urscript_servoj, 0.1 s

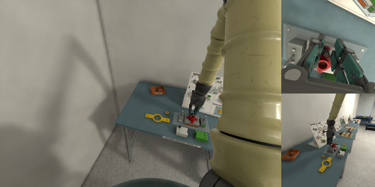R joints 142 22 -36 118 20 -20 -19, 499 -611 73, 0 -1 -100, -65 -76 0, 24. Torso joints 688. Base. Camera 130 -35 698, 71 -30 -63, -39 -92 0
servoj([2.4810, 0.3881, -0.6318, 2.0521, 0.3450, -0.3561, -0.3337])
rq_move(201)
set_torso([0.688])
set_base([0.000, 0.000, 0.0000])

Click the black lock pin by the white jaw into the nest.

servoj([2.5010, 0.3696, -0.6445, 2.0579, 0.3418, -0.3781, -0.3292])
set_base([0.000, 0.000, -0.0003])
